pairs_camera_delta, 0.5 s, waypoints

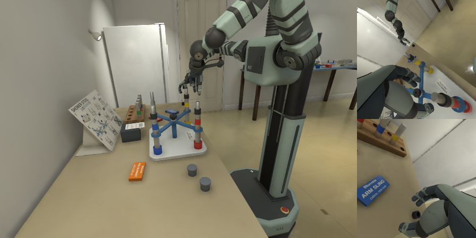R 41 -216 1408, 5 91 40, -71 -25 66, 46, tips 12 10 105, 20 69 106, 5 68 105, -9 34 55. L 88 -127 787, 7 92 39, 13 38 -92, 45, tips 13 -10 104, 20 -69 105, 5 -68 105, -8 -33 55. Base. Camera 521, -5 -92 -40

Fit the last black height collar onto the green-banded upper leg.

R: position x=-1 y=+6 z=+112 rotation rx=+1.8 ry=+31.2 rz=+13.3 grip=-1 thumb thumb_x=+0 thumb_y=+1 thumb_z=+0 index index_x=+0 index_y=-1 index_z=+0 middle middle_x=+0 middle_y=-1 middle_z=+0 ring ring_x=+0 ring_y=+0 ring_z=+0 | L: position x=+0 y=+0 z=+0 grip=-1 thumb thumb_x=+0 thumb_y=+0 thumb_z=+0 index index_x=+0 index_y=+0 index_z=+0 ring ring_x=+0 ring_y=+0 ring_z=+0 | base forward=+0 left=+0 turn_left=+0.0
